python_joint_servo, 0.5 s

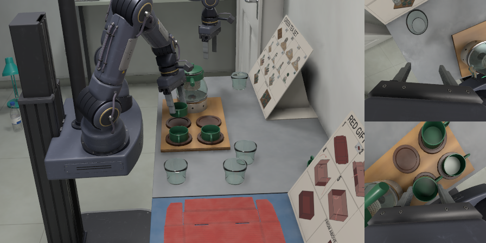R joints -35 28 15 122 -41 55 113, 310 -19 87, 17 -12 -98, -56 -83 1, 63. L joints 9 19 4 91 -23 69 -28, 462 319 152, 0 0 -100, -50 -86 0, 74. Torso joints 441. Base. Camera 265 -1587 871, 3 88 -48, 100 -6 -3
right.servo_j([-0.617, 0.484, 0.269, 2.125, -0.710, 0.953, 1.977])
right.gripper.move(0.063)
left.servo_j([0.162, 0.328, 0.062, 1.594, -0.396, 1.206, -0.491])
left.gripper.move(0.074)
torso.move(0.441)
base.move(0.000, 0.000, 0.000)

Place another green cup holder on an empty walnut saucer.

right.servo_j([-0.613, 0.504, 0.263, 2.131, -0.720, 0.928, 1.996])
right.gripper.move(0.055)
left.servo_j([0.163, 0.329, 0.062, 1.595, -0.396, 1.203, -0.491])
torso.move(0.442)
